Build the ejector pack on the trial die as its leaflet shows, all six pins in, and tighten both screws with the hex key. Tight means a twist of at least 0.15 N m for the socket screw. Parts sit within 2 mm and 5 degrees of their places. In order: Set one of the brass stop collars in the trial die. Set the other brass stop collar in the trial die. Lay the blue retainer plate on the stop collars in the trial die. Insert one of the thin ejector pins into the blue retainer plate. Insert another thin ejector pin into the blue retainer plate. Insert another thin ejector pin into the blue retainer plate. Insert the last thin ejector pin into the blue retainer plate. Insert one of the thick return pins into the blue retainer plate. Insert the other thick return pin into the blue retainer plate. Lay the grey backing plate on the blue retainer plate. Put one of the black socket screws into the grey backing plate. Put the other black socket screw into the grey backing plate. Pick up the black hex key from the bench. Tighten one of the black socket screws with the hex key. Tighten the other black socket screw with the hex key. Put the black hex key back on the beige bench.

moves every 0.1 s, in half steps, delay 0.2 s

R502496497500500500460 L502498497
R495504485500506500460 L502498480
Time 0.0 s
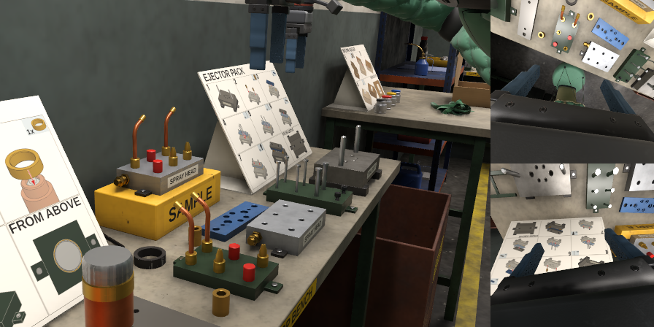C517 R537531552500600500471500404110e652497600 L513518441500600500529500596110e533482317

R483514465500518500460 L503496455
R474524446500528500460 L500494424e511522444
R466530432500534500476e444476477 L501494399e521528424
R463534428500536500500e438472471 L502494388e524534415
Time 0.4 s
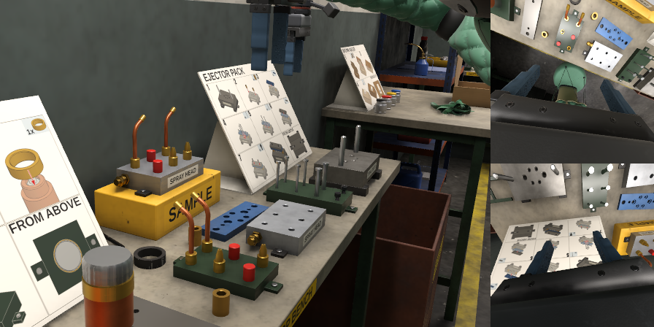C517 R534533547500600500463500407061e649497599 L513518435500600500529500596110e534483313

R463536428502538501500e435474469 L503494386e527538414
R464536431502538501500e435478469 L504494389e529540418
R463536432499538502500e432480465 L503494391e531544419
R462536430499538502500e430478464 L502494388e534546421
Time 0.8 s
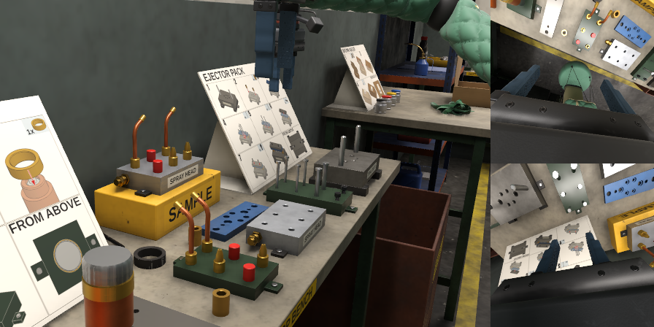C517 R527541533500600501439501421048e639491594 L513517412500600500529500596110e541489294

R464534431499538502500e430480462 L502494388e537548424
R464534431500538500500e427480458 L503494386e539550428
R462536430500538500500e428482454 L503494386e540554431
R464536431499538502500e428484454 L504492389e540552438
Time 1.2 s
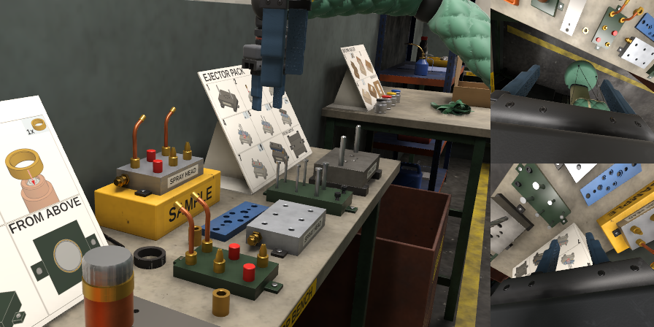C517 R518549518500600500419500441048e627485586 L514516388500600500529500596110e550499276

R463538432499538502500e427486451 L504492389e542554439
R466532439499536502500e431490451 L503492398e537550448
R471528446499532502500e438494455 L504494412e533544459
R473528450499528502500e440496456 L505494424e534528464
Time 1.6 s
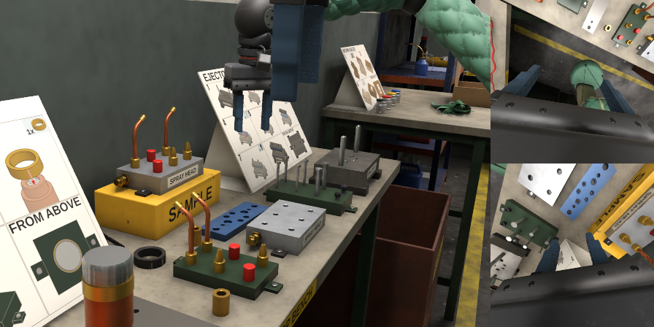C517 R510557503500600501406500466048e614481576 L514515364500600501529499596110e560510261

R471530446499530502500e437494450 L504494438e539510469
R467532437500536500500e430494441 L504494449e536500477
R465534433500538500500e429498436 L504494470e520498489
R462538430499538502500e426500432 L503496488e506498497
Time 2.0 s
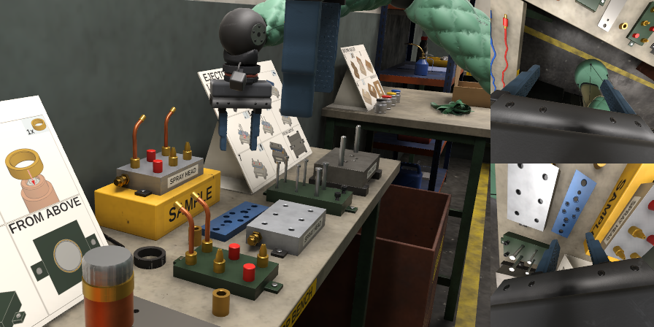C517 R504564490500600500401500488048e603478567 L515515348500600500529500596110e570517252

R461538431499538502500e429502431
R465536433499538502500e433504429
R465534433499538502500e434506427
R465532433499538502500e435508425
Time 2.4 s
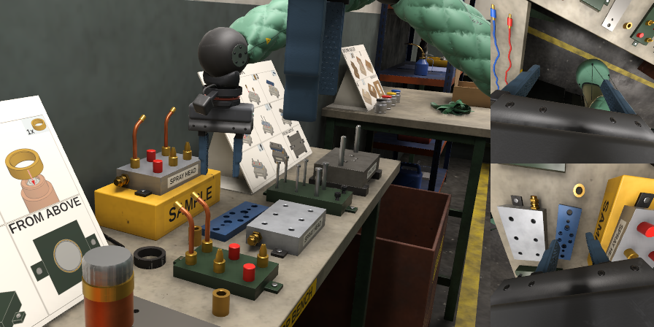C517 R495573475500600500401500517048e590476553 L515515345500600500529500596110e573517250

R470528444499532502500
R478524457500524500500
R488512477500514500500
hold
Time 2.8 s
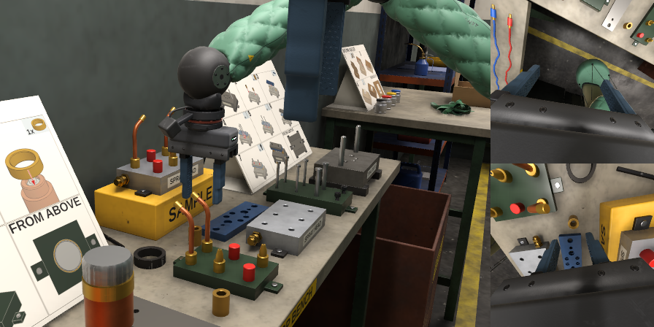C517 R488580462500600500409500541048e580476539 L515515345500600500529500596110e573517250

R503496502499500502500
hold
R503496499
hold
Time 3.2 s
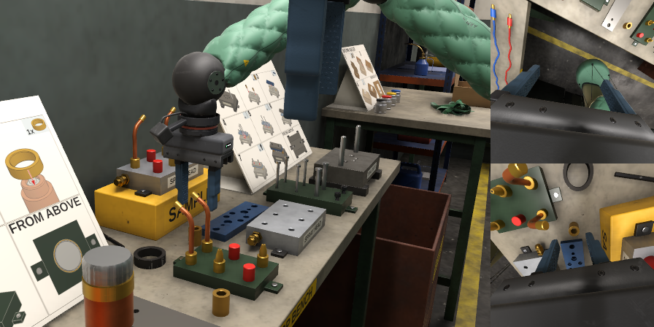C517 R487581460500600500411500545048e577476536 L515515345500600500529500596110e573517250

R503496499 L502496501
R504494500 L503494502
L505494503
hold
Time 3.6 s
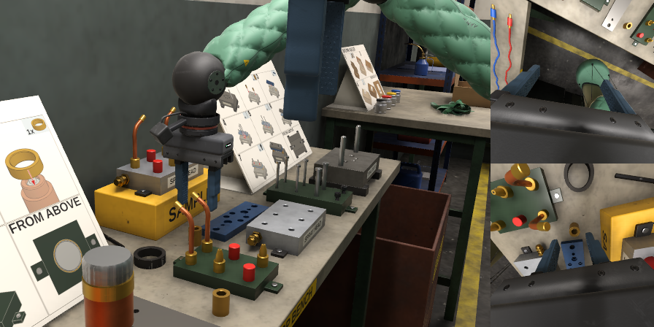C517 R487581460500600500411500545048e577476535 L515515345500600500529500596110e573517250

hold
hold
R500518504
R498538508 L503496502
R498552508
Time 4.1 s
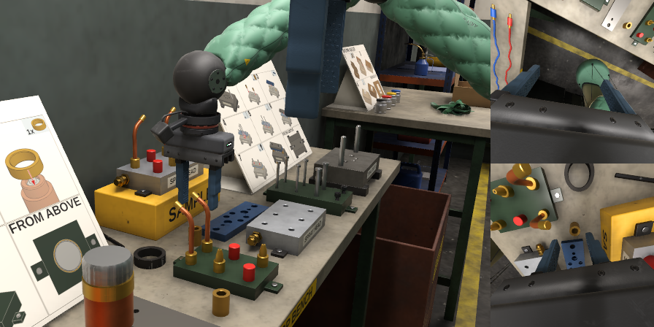C517 R487581460500600500411500545048e578476536 L515515345500600500529500596110e573517250

R499552506e467544502
R501546503e468554512
R502534501e473548510
R503518502e481530501
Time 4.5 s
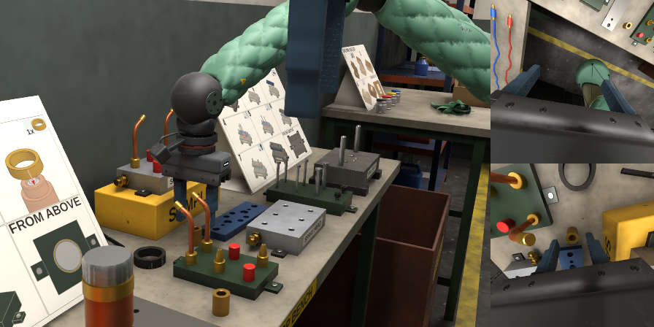C517 R486591461500600500411500545048e574482537 L515515345500600500529500596110e573516250

Re486516496
hold
R503496499500500500460
R502498501500500500460
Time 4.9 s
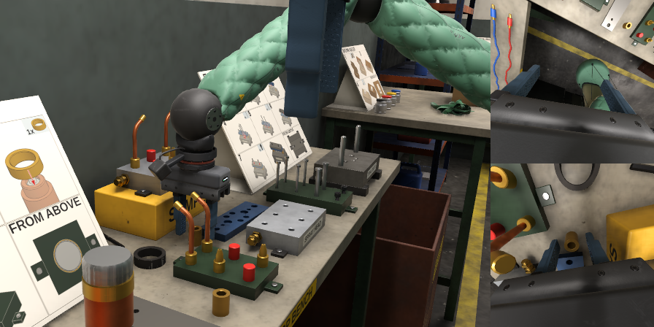C517 R486596461500600500411500545048e572486539 L515514345500600500529500596110e573517250

R502496501500500500460
R503496502500500500465
hold
hold
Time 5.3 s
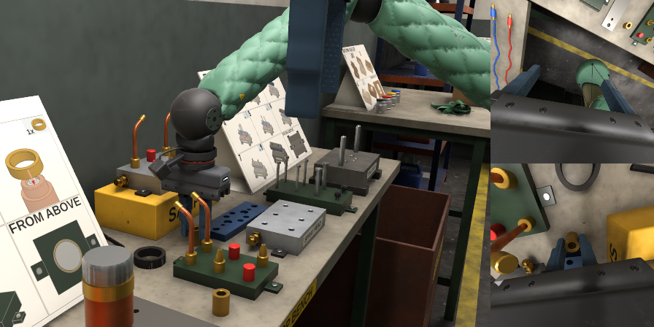C517 R486596461500600500411500545023e572487539 L515515345500600500529500596110e573517250

R502492501
R502472501
R504446505
R516420516
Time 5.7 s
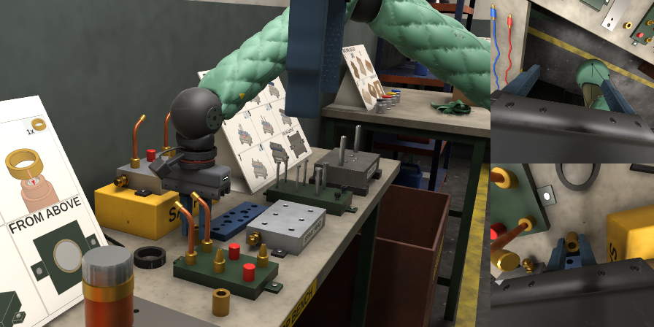C517 R486595461500600500410500545023e572486539 L515515345500600500529500596110e573517250

R530408531e539468520
R547418550
R562438568
R571464580e564488565
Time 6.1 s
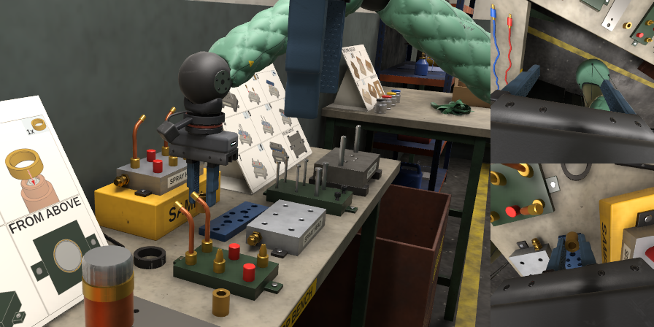C517 R490579465500600500411500545023e579480542 L515515345500600500529500596110e573517250

R574480584e565494563
R575486585e568504570
R576486583e566536586
R576484583e569542588
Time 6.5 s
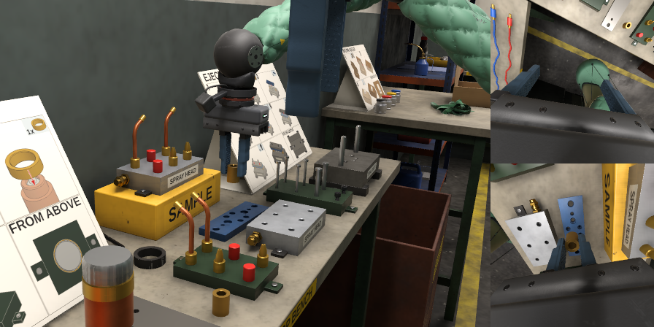C517 R504572482500600500411500545023e595475557 L515514346500600500529500596110e573517250

R579488587e576532576
R576486583e575538574
R577484586e578556580
R575486585
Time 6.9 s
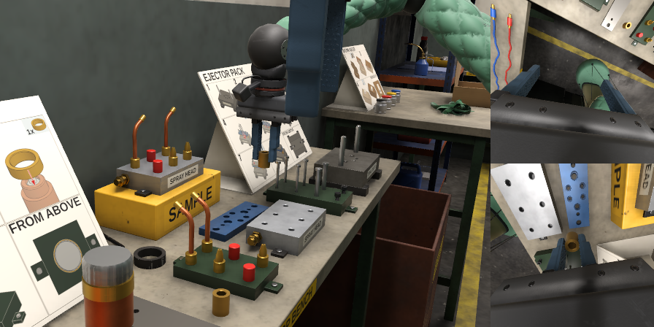C517 R520570500500600500410500545023e613480575 L515514346500600500529500596110e573517250

R574486587
R576486583e586556559
R576486583e588570560
R577486586
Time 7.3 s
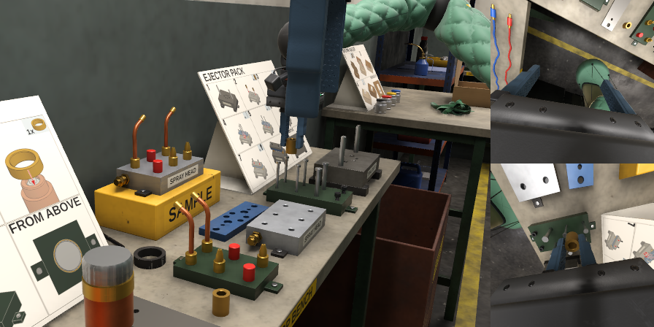C517 R535567518500600500410500545023e633491592 L515514346500600500529500596110e573517250

R576484588
R577484586
R575486582e591556527
R574486584e589558522
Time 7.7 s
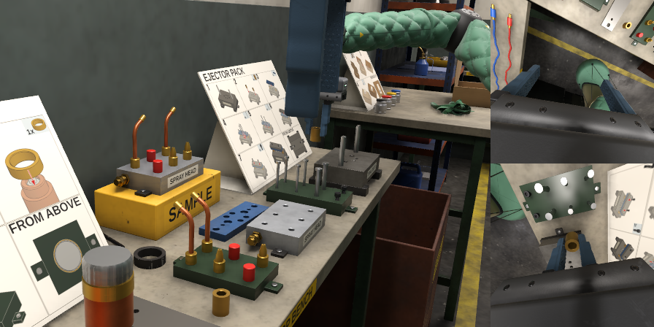C517 R551564537500600500410500545023e655505604 L515514346500600500529500596110e573517250

R575484585e590566520
R575486582e583572516
R575486585e581578512
R573486581e572576507
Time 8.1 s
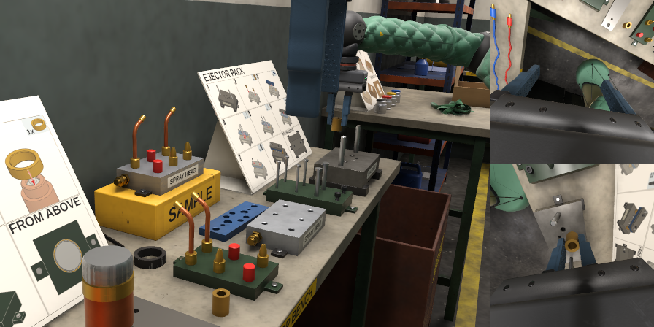C517 R566562554500600500410500545023e676519610 L515514346500600500529500596110e573517250

R567486576e560576505
R550494557e538560501
R531500534
R513500514
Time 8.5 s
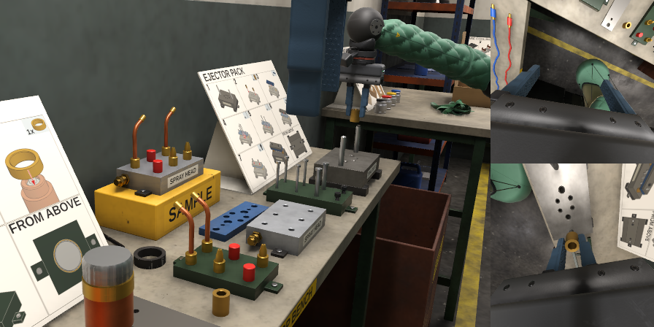C517 R581559571500600500411500545023e693538612 L515514346500600500529500596110e573517250

hold
hold
hold
R505504496
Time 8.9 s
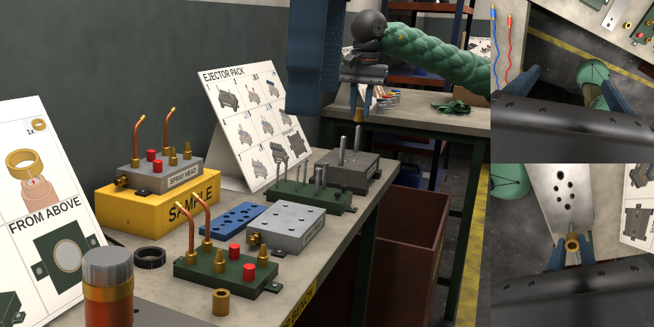C517 R583560574500600500410500545023e697543612 L515514346500600500529500596110e573517250

R505514496
R503520495
R502524497
R501538498
